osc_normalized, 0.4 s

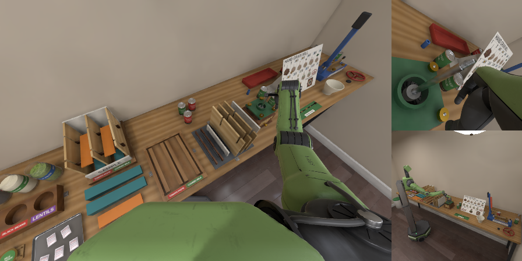R 662 -481 160, -10 -29 -95, 95 -32 0, 19, tips 15 23 124, 15 71 126, 6 44 74, -10 40 66. Base. Head 0 58. Camera 119 0 736, 53 0 -85, 0 -100 0

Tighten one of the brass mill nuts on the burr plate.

[-0.005, 0.000, -0.106, -0.091, 0.029, 0.149, 0.60, 0.000, 0.000, 0.000, 0.000, 0.000, 0.000, 0.000, 0.000, 0.000, 0.000, 0.000, 0.000, 0.000, 0.000, 0.000, 0.000, 0.000]
